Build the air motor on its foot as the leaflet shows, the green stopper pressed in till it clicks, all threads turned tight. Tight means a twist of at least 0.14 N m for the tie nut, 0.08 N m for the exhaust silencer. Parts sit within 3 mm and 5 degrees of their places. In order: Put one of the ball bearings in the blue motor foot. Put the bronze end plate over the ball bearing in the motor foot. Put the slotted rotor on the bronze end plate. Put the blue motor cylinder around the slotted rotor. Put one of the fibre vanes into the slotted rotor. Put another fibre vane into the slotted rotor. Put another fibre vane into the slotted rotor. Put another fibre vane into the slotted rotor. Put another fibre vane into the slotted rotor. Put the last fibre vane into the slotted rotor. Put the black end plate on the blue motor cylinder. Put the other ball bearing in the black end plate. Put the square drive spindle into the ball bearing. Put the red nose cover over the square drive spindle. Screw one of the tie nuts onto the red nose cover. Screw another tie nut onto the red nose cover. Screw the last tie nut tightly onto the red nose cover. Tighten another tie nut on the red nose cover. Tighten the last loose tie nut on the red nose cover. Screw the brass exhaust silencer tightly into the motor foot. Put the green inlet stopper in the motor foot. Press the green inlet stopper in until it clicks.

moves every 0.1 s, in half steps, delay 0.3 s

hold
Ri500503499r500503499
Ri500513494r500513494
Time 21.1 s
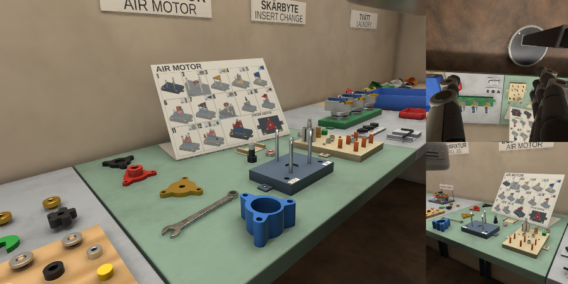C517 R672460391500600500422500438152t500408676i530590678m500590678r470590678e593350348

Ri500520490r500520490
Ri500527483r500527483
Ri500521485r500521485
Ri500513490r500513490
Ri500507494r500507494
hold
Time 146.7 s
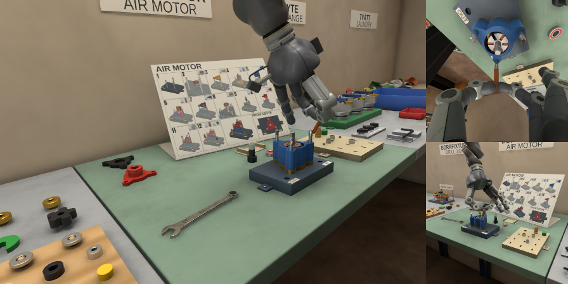C517 R554531387545589505489501599002t500485658i530594676m500511661r470595676e550382349

R492496499499500521500t500504497m500491495
R494498500497500520500
R494498500497500520500
R498500499498500518500
R500500500498500518500
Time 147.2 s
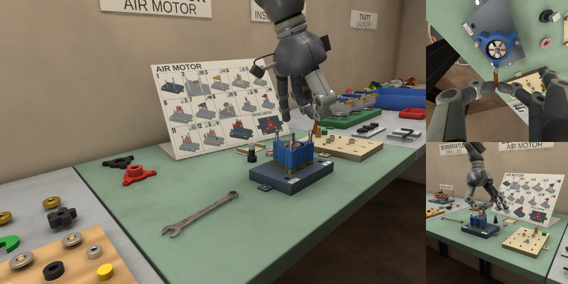C517 R552530386529596503489500599002t500485658i530594676m500511661r470595676e559376351

R502498501497500520500
R502498501497500520500
R502500501497502520500
R503500499498502518500
R510500501498500512500
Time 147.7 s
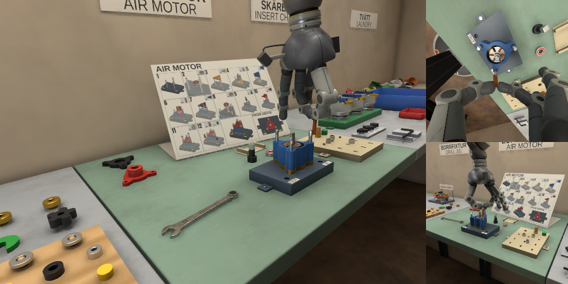C517 R551530386511599501488500599002t500485658i530594676m500510661r470595676e571373353

R515500501
R510500501
hold
hold
R516510514505492498500
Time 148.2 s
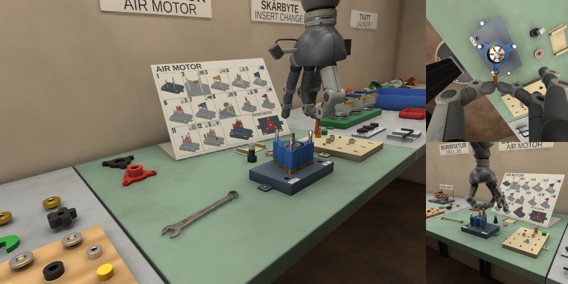C517 R553530386500600499489501599002t500485658i530594676m500510661r470595676e582372357

R534522531508484496500
R544528543510474495500
R552528552513466494500
R556528553513462492500
R556530551512460491500
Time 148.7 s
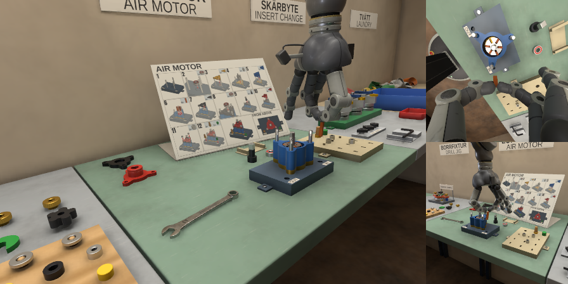C517 R558533391502600503480497598002t500485658i530594676m500510661r470595676e581373358

R554532553510462491500
R551534549510466491500
R539534539506474494500
R527530526501482496500
R514518513
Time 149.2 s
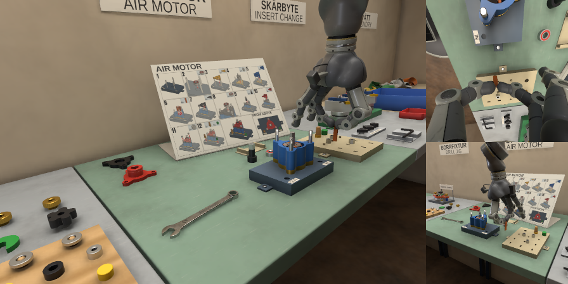C517 R573542406506599515447491584002t500485658i530594676m500510661r470595676e580380364

R504506506503498499500
R498500499
hold
hold
Rt500504498m500491494
